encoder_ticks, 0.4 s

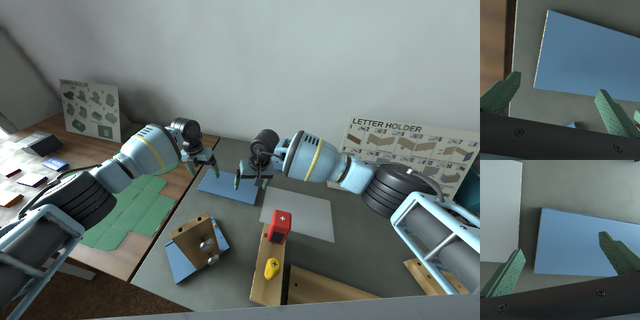R joints 94 21 -79 81 -105 82 54, 549 -64 837, 2 15 -99, -7 99 15, 100. L joints 94 15 -69 55 75 -89 18, 618 117 840, -7 -15 -99, -31 -93 17, 100. Torso joints 426. Base. Head -3 45. Camera 185 -4 1338, 71 -4 -70, -5 -100 0
3119,2286,1144,2972,849,2981,2665,100,3118,2216,1260,2675,2896,1039,2251,100,426,0,0,2048,2014,2555

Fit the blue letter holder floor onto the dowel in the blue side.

3098,2271,1167,2912,812,2950,2883,100,3135,2119,1263,2484,2893,1079,2137,100,426,0,0,2048,2014,2555
